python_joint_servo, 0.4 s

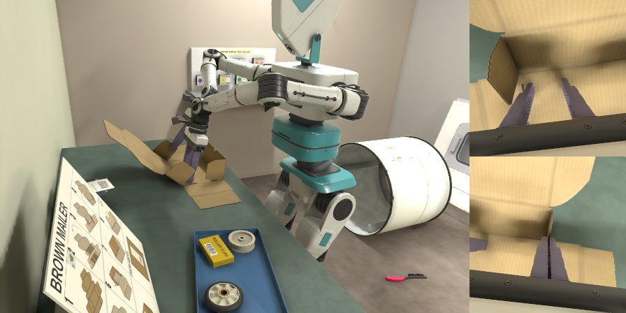R joints 109 47 -121 122 -129 64 -90, 527 -206 65, 61 -3 -79, -4 -100 1, 2. L joints 102 1 -116 77 96 -65 73, 525 -31 17, 22 -1 -98, -3 -100 0, 54. Torso joints 349. Base. Camera 883 1075 554, -41 -83 -37, -90 43 4
right.servo_j([1.901, 0.826, -2.116, 2.137, -2.244, 1.113, -1.571])
right.gripper.move(0.002)
left.servo_j([1.782, 0.016, -2.019, 1.342, 1.674, -1.128, 1.276])
left.gripper.move(0.054)
torso.move(0.349)
base.move(0.000, 0.000, 0.000)

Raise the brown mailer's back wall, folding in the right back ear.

right.servo_j([1.841, 0.830, -2.165, 2.186, -2.341, 1.105, -1.489])
right.gripper.move(0.001)
left.servo_j([1.747, 0.004, -2.035, 1.315, 1.669, -1.110, 1.262])
left.gripper.move(0.055)
